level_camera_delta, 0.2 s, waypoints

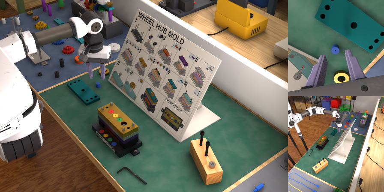R -177 926 1241, 1 100 0, -99 1 14, 36. Base. Camera 1861, 0 64 77, 100 0 0

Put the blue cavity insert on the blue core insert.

R500511499 B500500500
